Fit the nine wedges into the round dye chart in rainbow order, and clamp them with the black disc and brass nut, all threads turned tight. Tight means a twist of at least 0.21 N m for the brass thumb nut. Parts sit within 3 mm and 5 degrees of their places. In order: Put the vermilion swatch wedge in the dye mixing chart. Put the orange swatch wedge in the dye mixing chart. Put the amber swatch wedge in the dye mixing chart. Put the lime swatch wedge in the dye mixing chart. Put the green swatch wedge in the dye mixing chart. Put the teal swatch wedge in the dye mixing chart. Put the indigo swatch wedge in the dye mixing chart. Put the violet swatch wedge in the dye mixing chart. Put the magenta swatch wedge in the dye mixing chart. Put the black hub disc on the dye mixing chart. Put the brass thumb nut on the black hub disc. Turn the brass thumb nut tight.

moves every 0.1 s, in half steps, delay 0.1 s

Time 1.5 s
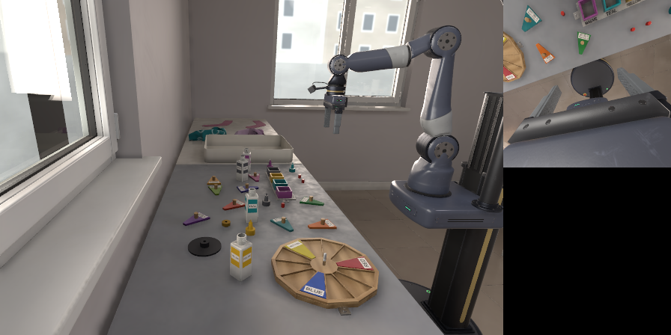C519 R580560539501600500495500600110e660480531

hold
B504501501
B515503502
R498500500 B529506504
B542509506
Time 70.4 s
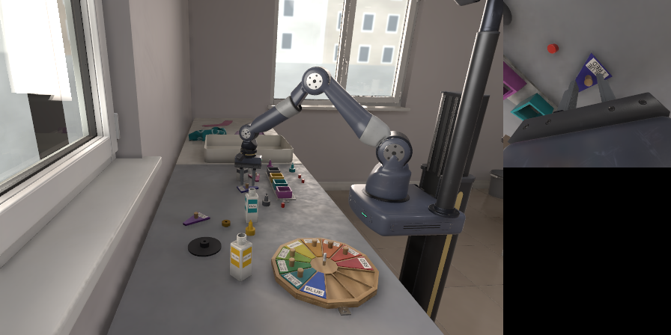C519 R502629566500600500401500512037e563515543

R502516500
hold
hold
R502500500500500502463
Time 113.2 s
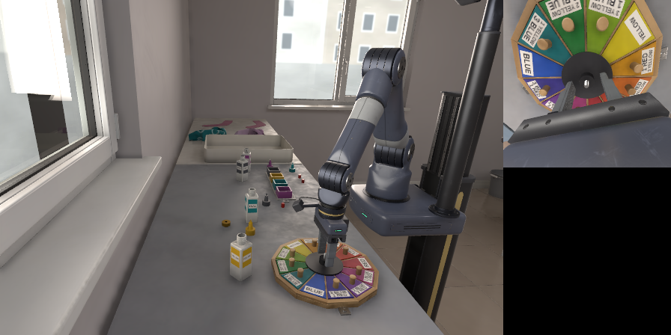C519 R555623428500600500488500599050e591501470

R414464515500498500500
R393480527500496500500
R389496535500496500500
R389500545500496500500
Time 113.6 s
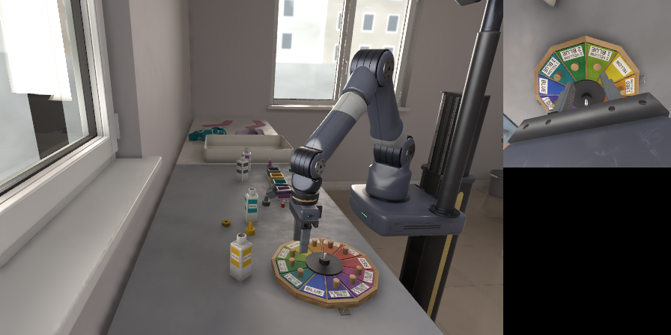C519 R536617433500600500487500599050e585502474

R392500555
R396498565500496502500
R406498573
R412498583502496502500
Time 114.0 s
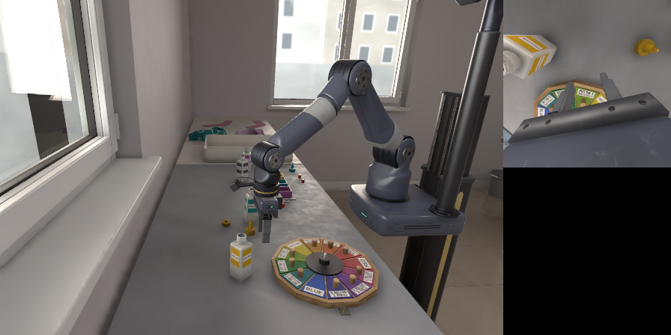C519 R512617445500600499484501599050e572509480

R419498592
R427498600500496500500
R439500602
R447502606500496502500
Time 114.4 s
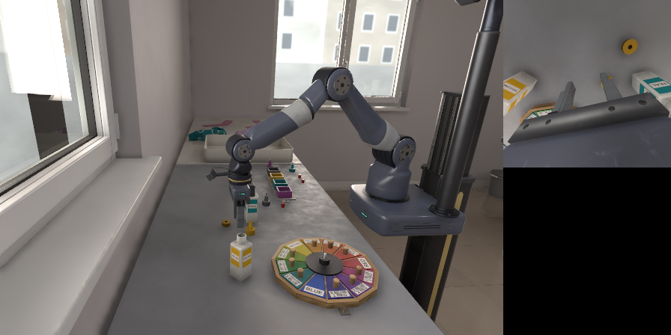C519 R494618465501600500481501598050e563514489

R457506597
R472518577
R485526548502500500500
R495522524
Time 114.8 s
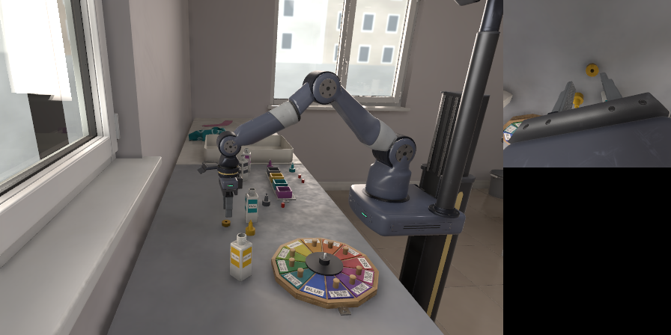C519 R486621484500600499480501598050e557517499

R500514506
R502506500
R502502500
hold
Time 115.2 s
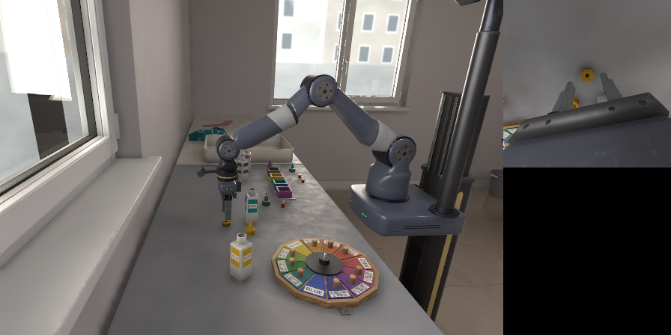C519 R485624485500600500479500598050e555519500

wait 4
R502498500
hold
hold
R504510502500512500500
R504522504500522500500
R502536504498516500500
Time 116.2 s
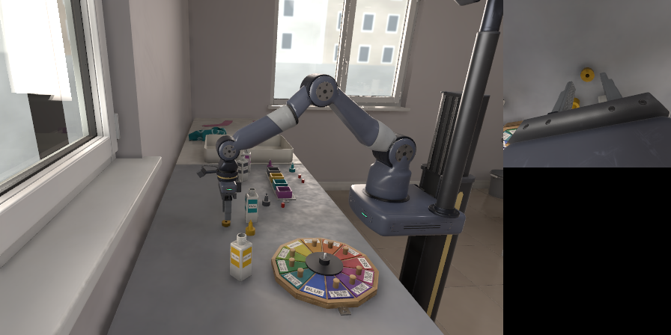C519 R486625485500600500483500599050e555520500

R502540502
R502532500
R502518500
hold
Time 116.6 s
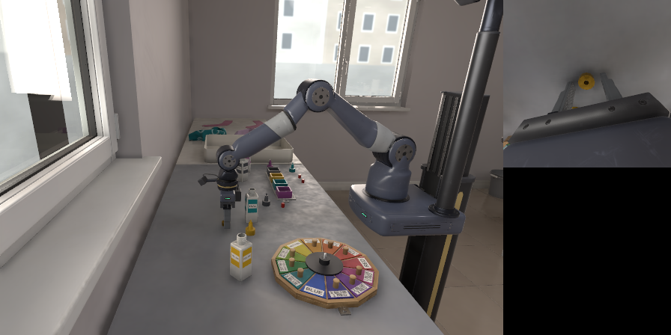C519 R486633485500600500490501600050e553524500

hold
R502498502500500500460
R502498502500500500460
R500498502500500500460
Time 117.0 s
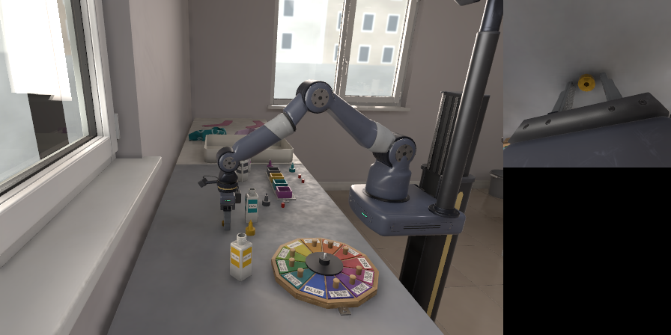C519 R486634485500600500490500599048e552524500

R500498500500500502461
hold
R502498500500500500500
hold
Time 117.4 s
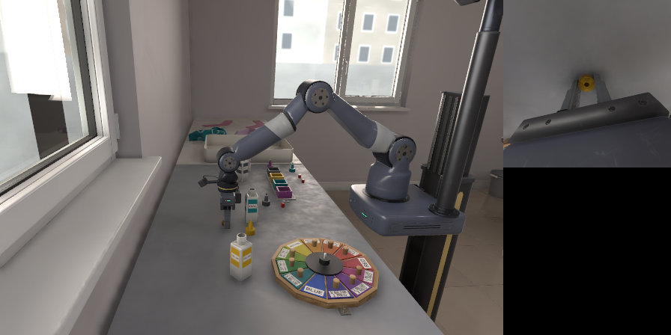C519 R486633485499600500490500599028e553524500

hold
R502474502
R504444500500496500500
R516414490500482500500
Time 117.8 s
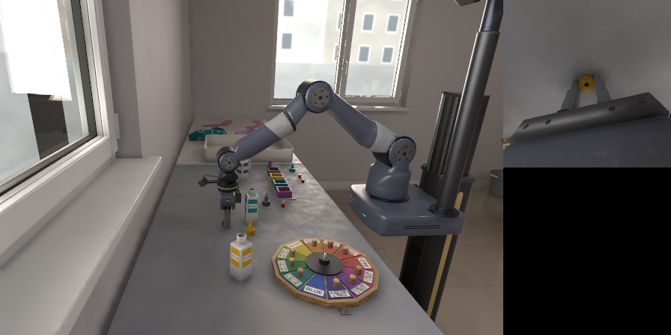C519 R486632485500600500490500599028e553523500

R533400475500464500500
R557408456500442500500
R578432436502424500500
R592460427502416500500
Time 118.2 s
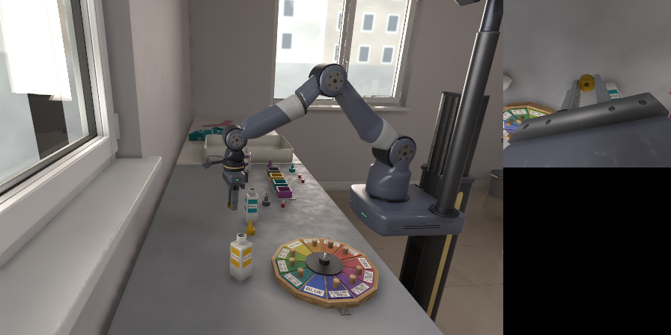C519 R493612480500600499463500593028e563510498

R600478419500412498500
R602492417500412498500
R602496417500412500500
R602498419500412500500
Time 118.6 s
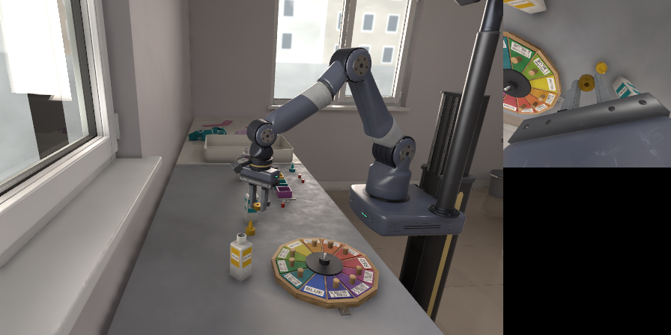C519 R514607462500600500414500552028e577500491

R600498421500414498500
R602500419500414498500
R600500419498416500500
R600506419498422500500
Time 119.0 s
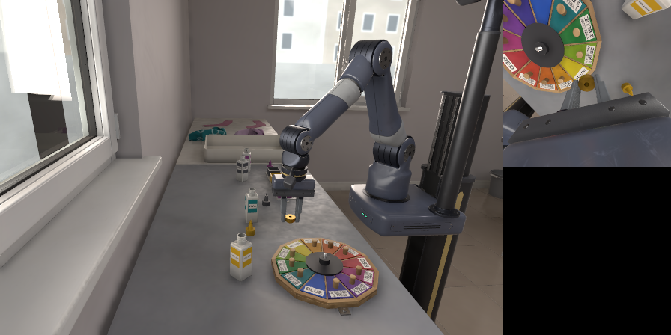C519 R536607444500600501401500488028e588495484

R594514425500434498500
R563534450500460498500
R535550475498482500500
R510542492
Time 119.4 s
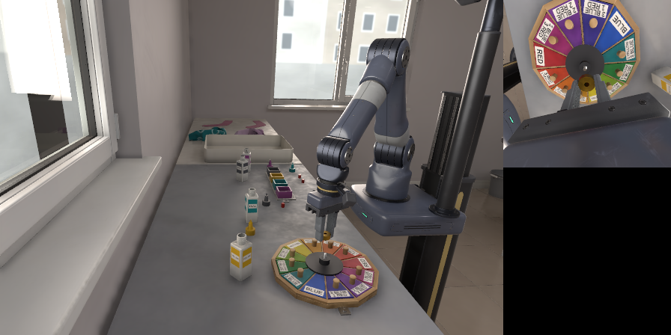C519 R555611429500600501418501443028e595495476

R502526500
R500512502
R500504502
R500500502
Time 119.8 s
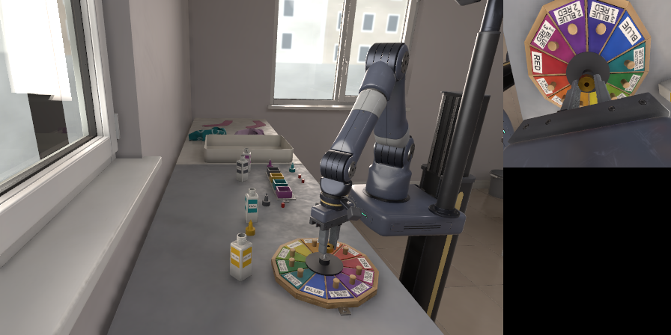C519 R556618428500600500419500442028e594498473

R500500502
hold
hold
hold
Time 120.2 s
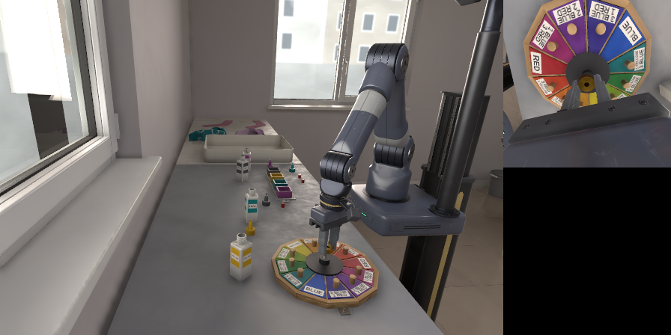C519 R556618428500600500419500442028e593498472

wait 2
R498500506
R496504508
R496506508
R498508504
R500508502
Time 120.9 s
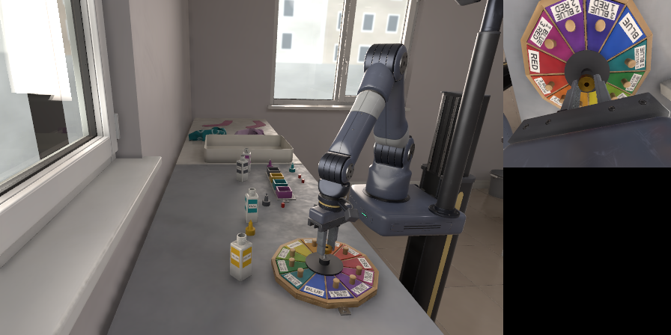C519 R555619429500600500419500442028e593498473

R500510502
R500510502
R502510502
R502506502
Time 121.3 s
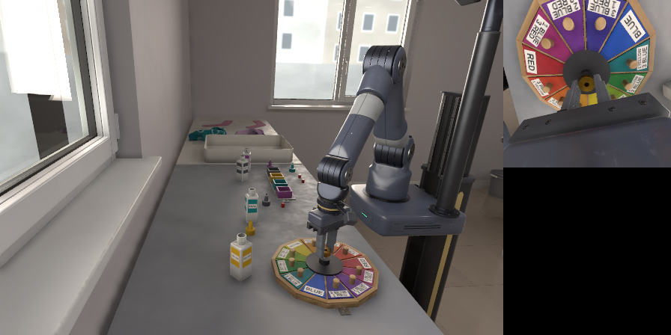C519 R555622429500600500419500442028e592500472

hold
hold
R502502502500536498500
R502500502500574498500
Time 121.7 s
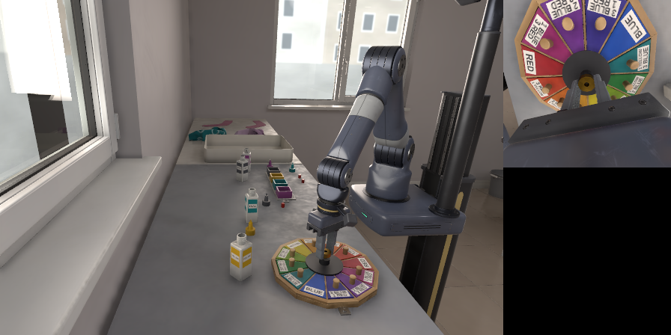C519 R555622429500600500416500445028e591500471

R500498502500596500500
R500498502500612500500
R500498502500618498500
R498498502500618498500
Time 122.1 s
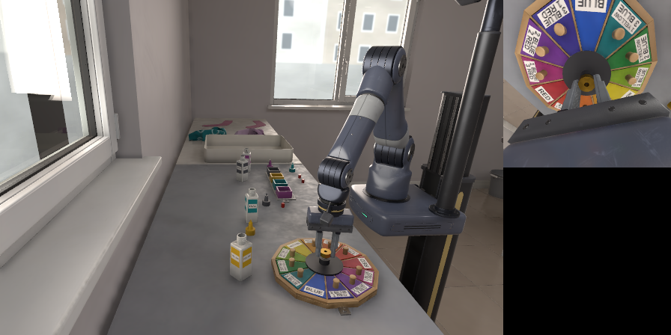C519 R555622429500600500402500517027e592500471

R498498502498620498500
R496498502498618500500
R496498502498618500500
R496498504498618500500
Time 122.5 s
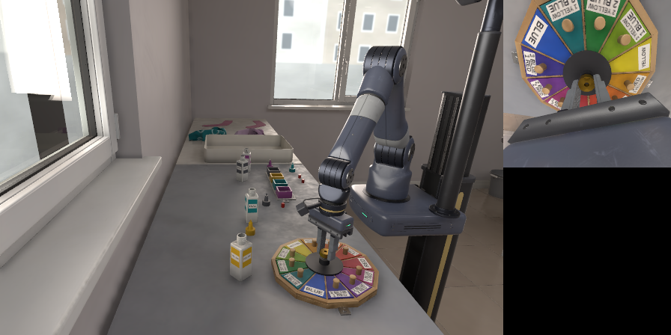C519 R556622428500600500453500588027e592500471

R496498504498618498500
R494498504498614498500
R494498506500584500500
R494498506500556500500
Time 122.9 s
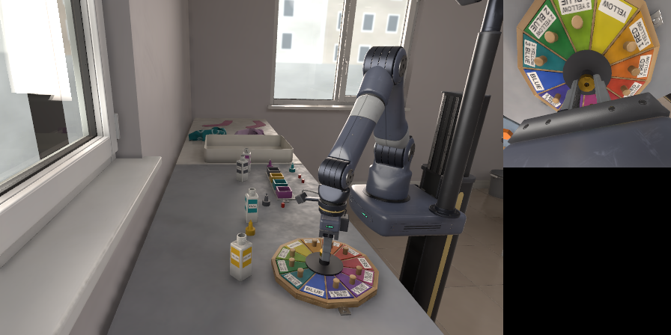C519 R556622428501600500535500594027e592500471

R496498508500542500500
R496498508500538502500
R496498508500538502500
R496498508500544500500
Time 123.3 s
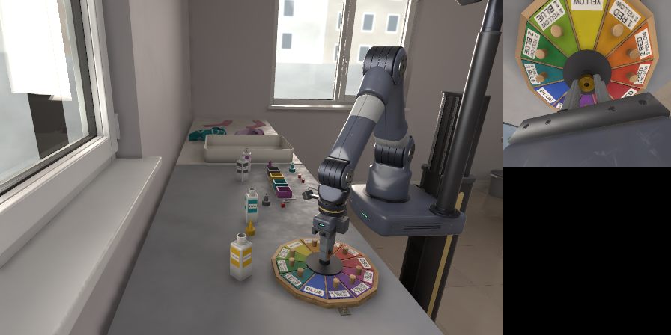C519 R556622428501600500563500578027e592500471

R496498508500572500500
R496498510500602500500
R496498510502616500500
R498498510502616500500
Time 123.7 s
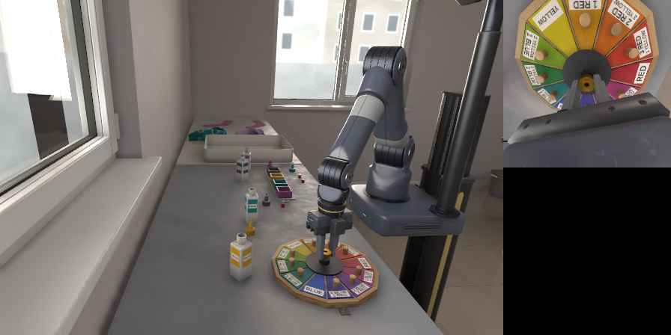C519 R556622428500600499596500527027e591500471

R498498510502604500500
R500498510502586498500
R500498510502550498500
hold
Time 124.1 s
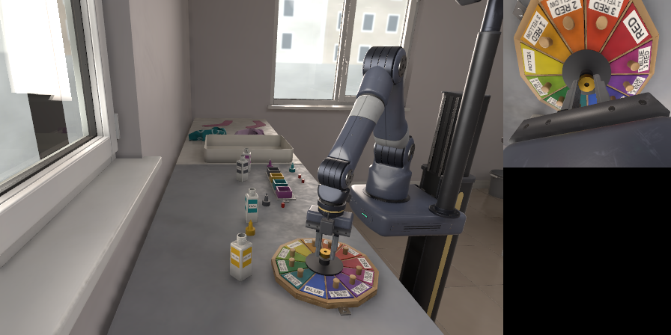C519 R555623428500600499590500457027e591500471

hold
hold
R502500506502476500512
R502500504502448500500
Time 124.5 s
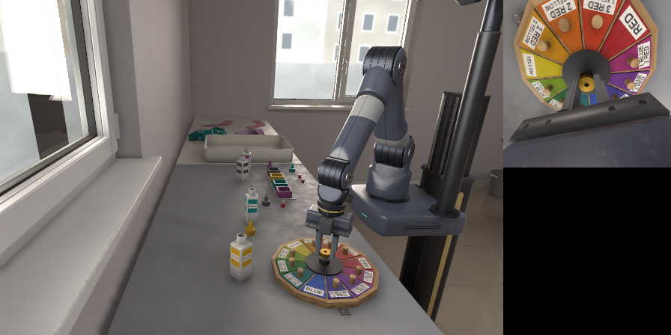C519 R555623428500600499590500456027e591500471

R500498502502418500500
R500498498500396500500
R502498500500386500500
R502498502500386500500
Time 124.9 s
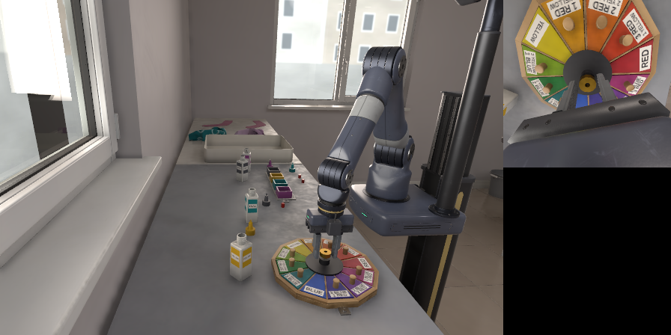C519 R555623428500600500598500521039e591500471

R500498502500386500500
R500500502500386500500
R500500502500388502500
R500498502500388502500
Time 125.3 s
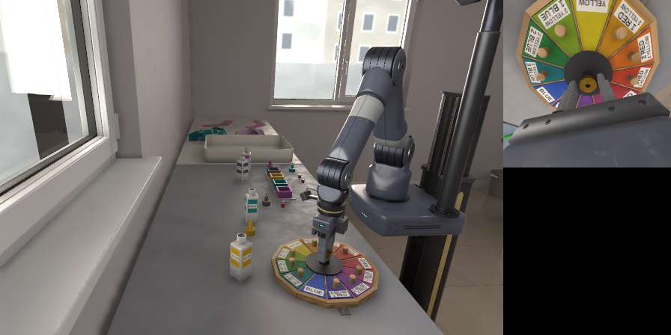C519 R555623428500600500547500588039e591500471

R502498502500388500500
R502498502500386500500
R500498502500386502500
R500498502500386502500
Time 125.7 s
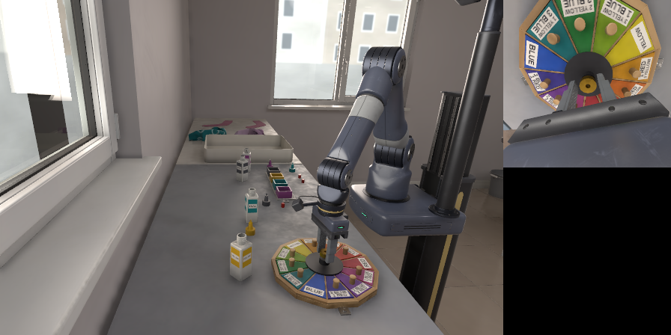C519 R555623428500600500463501593039e591500471

R502498502500388500500
R502498502500386500500
R500500502500388502500
R500500502500386502500
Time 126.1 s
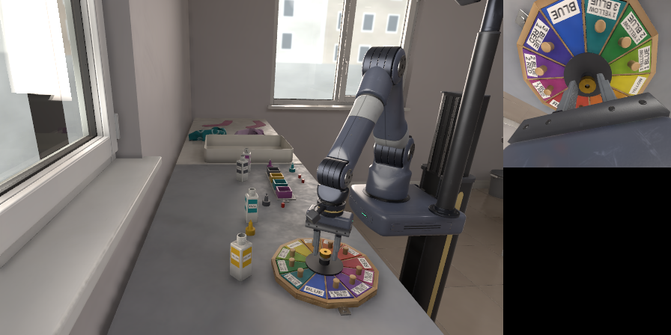C519 R555622428501600500406501533039e591500471

R502498500500388502500
R502498500500388502500
R500498502500384500500
R500498502500386500500
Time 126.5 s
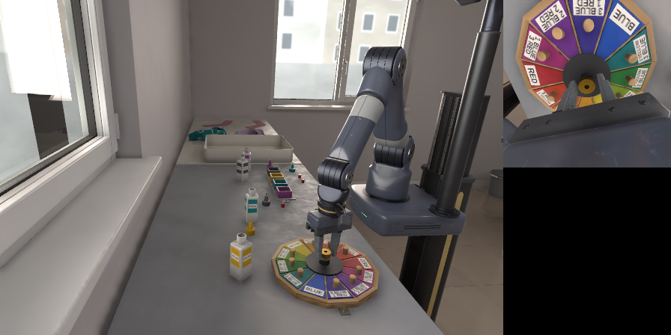C519 R555623428500600500414500449039e591500471

R500500502500388502500
R502500502500388502500
R502498502500388502500
R502498502500390502461
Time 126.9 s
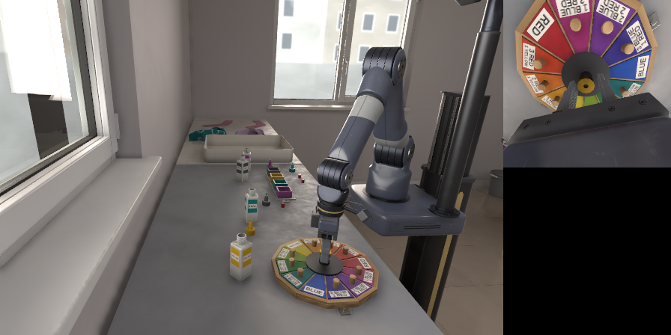C519 R555623428501600500482500402039e591500471

R500498502500410500500
R500498502500434500500
R498498498500464500500
hold
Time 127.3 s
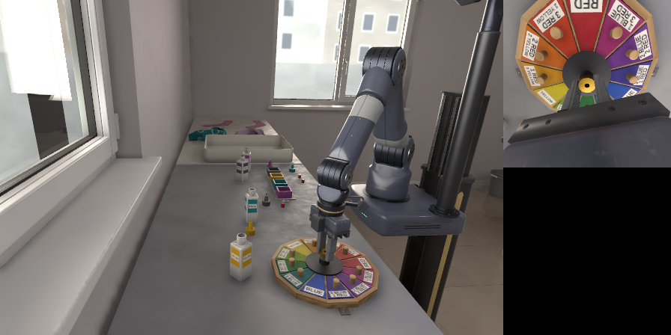C519 R555623428501600501541500409027e591500471

hold
R500498500498524502500
R502498502498552502500
R502498502498582500500
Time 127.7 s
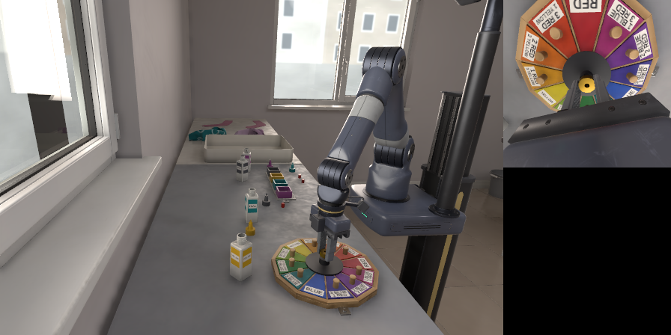C519 R555623428500600500532500405027e591500471

R502498502498604500500
R502498502500616500500
R502498500498614500500
R502498500498614500500
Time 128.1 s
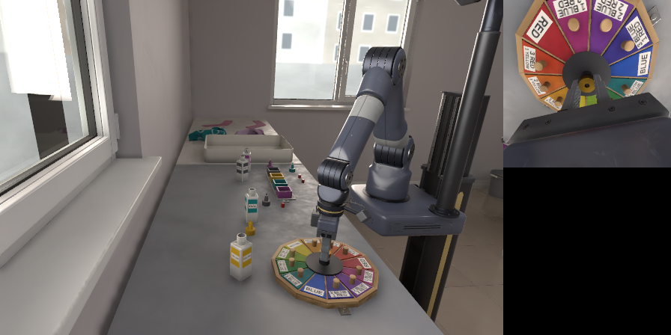C519 R555623428500600501456501410027e591500471

R502498500498614500500
R500498500498614500500
R500498500498616500500
R500498500498614500500
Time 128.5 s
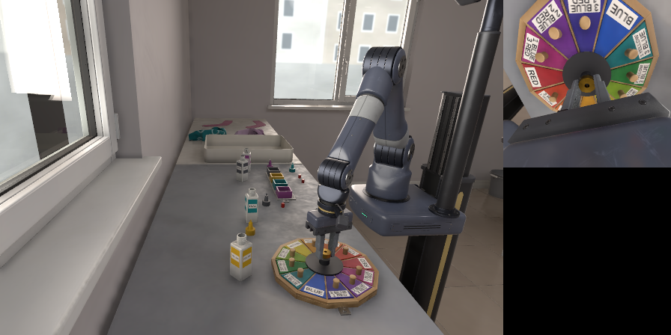C519 R555623428500600501403500475027e591500471

R500498500498614500500
R500498500498614500500
R500498500498616500500
R500498500498614500500
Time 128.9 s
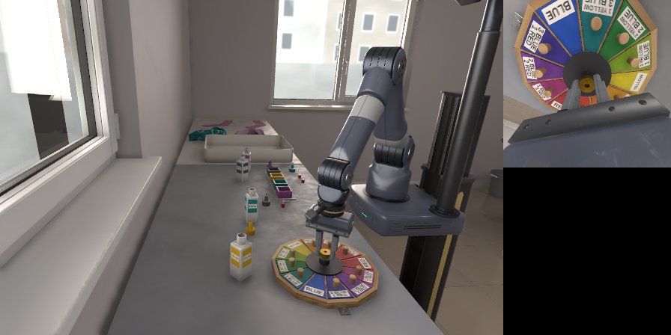C519 R555623428500600501419500558027e591500471

R500498500498612500500
R500498500498614500500
R500498500498614500500
R500498500498614500500
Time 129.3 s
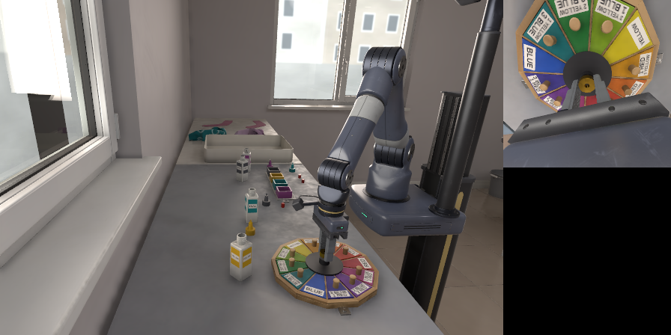C519 R556623428501600501491499600027e591500470

R500498500498612500500
R500498502498614500500
R500498502498614500500
R500498502498614500500
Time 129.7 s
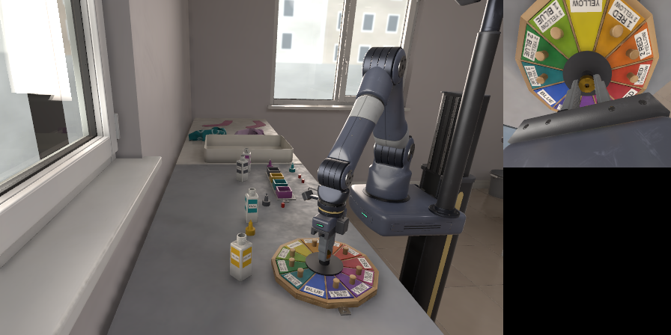C519 R556623428501600501570499571027e591500470

R500498502498612500500
R500498502498614500500
R500498502500612500500
R500498502500588500500
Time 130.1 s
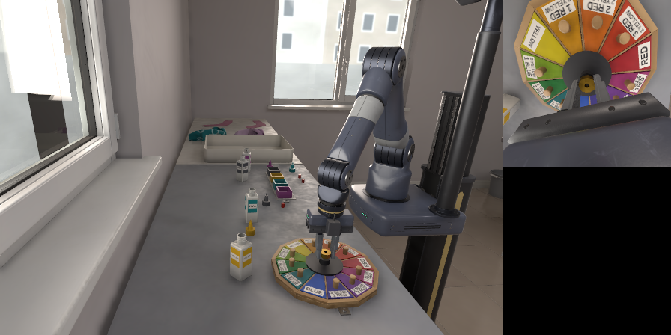C519 R555623428501600500600499494027e591500471

R500498502500566500500
R500498502500534500500
hold
R500498502500502500500
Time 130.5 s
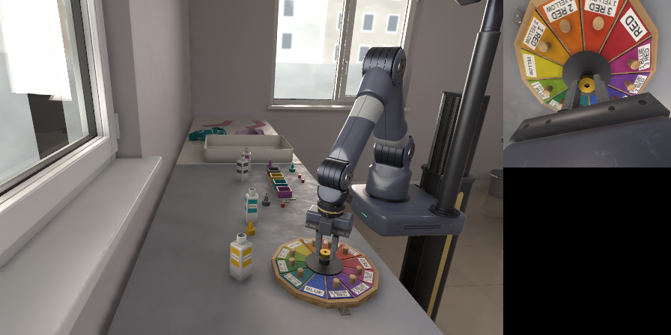C519 R555623428501600500589500455027e591500471

hold
hold
R500498502500476500512
R500498502500448502500
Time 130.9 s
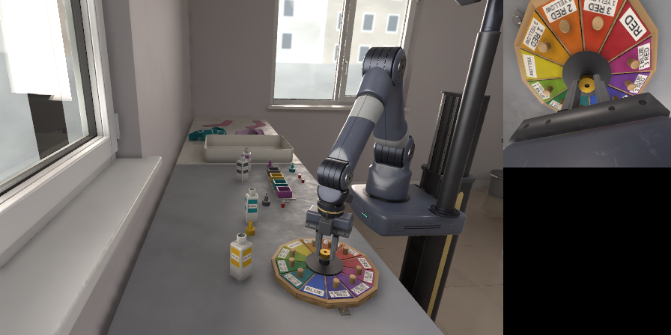C519 R555623428501600500590500457027e591500471

R502498502500420502500
R502500502500396500500
R500500502500388500500
R500498502500386500500
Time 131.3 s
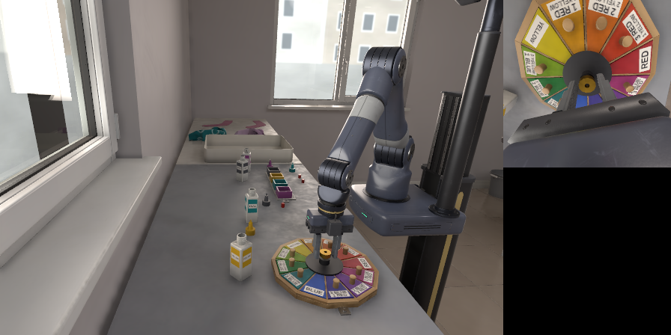C519 R555623428500600500598500521039e591500471

R502498502500386500500
R502498502500388500500
R502498502500388500500
R500498502500384500500
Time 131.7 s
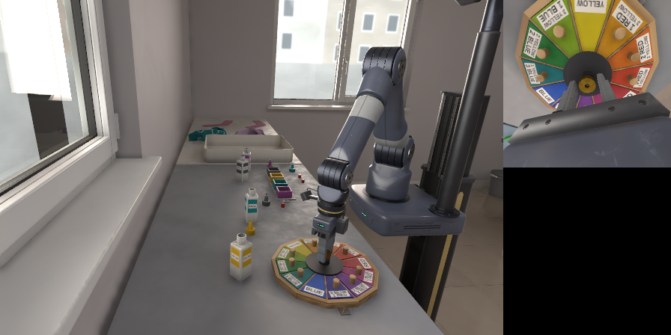C519 R555623428500600500548500588039e591500471

R500500502500386500500
R502500502500384500500
R502498500500388500500
R500498500500386500500
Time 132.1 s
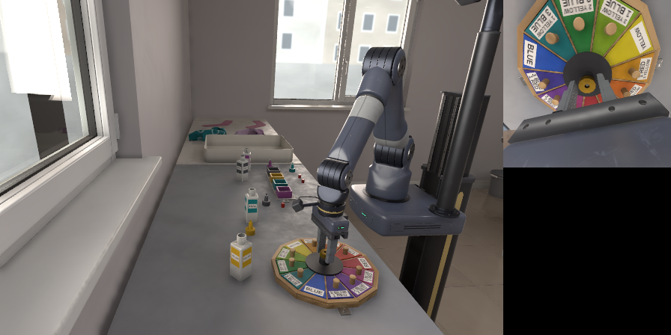C519 R555623428501600500463500593039e591500471

R500498502500386502500
R500498504500386502500
R502498502500386500500
R502500502500388500500
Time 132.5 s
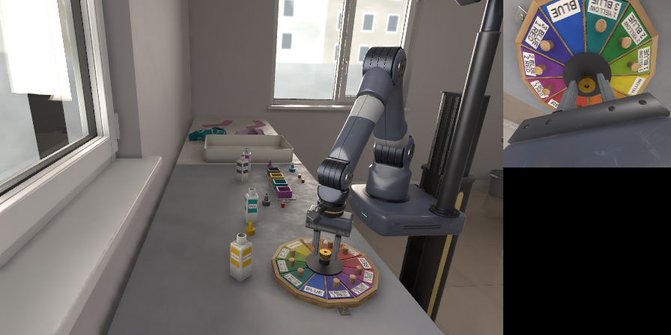C519 R555623428500600500405500532039e591500471

R500500502500386500500
R500498502500388500500
R500498502500386500500
R502498502500386502500
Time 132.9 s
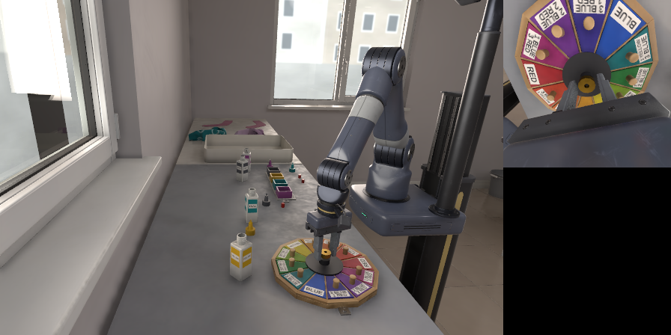C519 R555623428501600500414501449039e591500471

R502498502500386502500
R502498500500384500500
R500500502500384500500
R500500502500390500461
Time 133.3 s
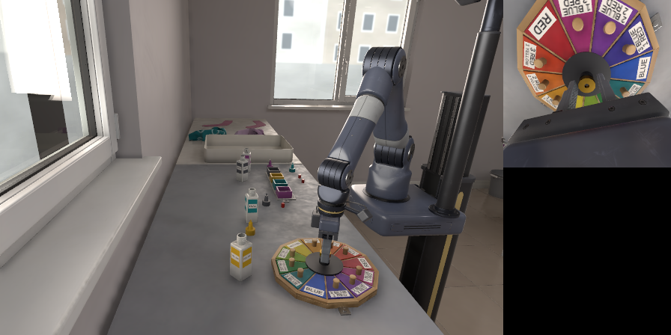C519 R555623428500600501484501401039e591500470

R500498502500412500500
R502498502498436500500
R502498502498466500500
hold
